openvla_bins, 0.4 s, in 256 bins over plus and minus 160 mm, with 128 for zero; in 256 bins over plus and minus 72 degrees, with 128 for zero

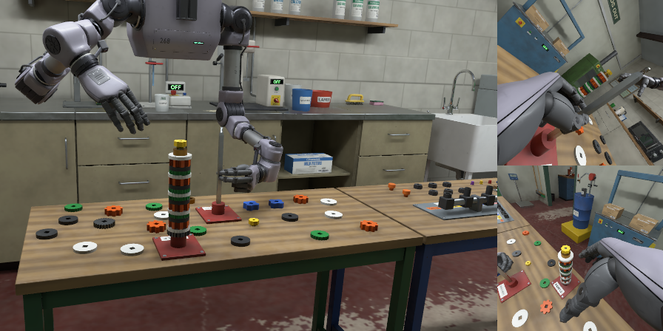R -291 -113 1102, 21 79 58, 76 24 -61, 96, tips 15 -12 123, 26 105 124, 5 106 125, -16 106 122, -40 102 103. L -79 27 1385, -93 2 -36, -35 -22 91, 7, tips 16 -35 124, 21 -57 125, 5 -57 124, -12 -43 55, -28 -39 51. Base. Camera 493, 6 -97 -24

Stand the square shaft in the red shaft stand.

128 128 128 128 128 128 255 128 128 128 128 128 128 128 128 128 128 128 128 128 128 128 128 123 127 128 128 128 0 127 127 128 128 128 128 128 128 128 128 128 128 128 127 127 128 128 128
